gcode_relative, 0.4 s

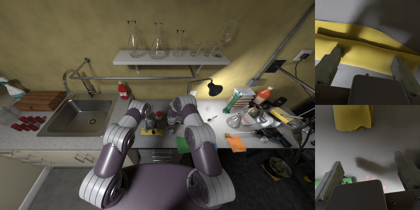R 488 -114 850, 0 0 -100, 100 0 0, 94. L 486 49 832, 1 1 -100, 4 -100 0, 92. Base. Head 0 48. Camera 22 -1 1695, 67 0 -74, 0 -100 0

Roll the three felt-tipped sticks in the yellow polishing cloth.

T2 G91 G1 X-14.5 Y-0.2 Z-0.1
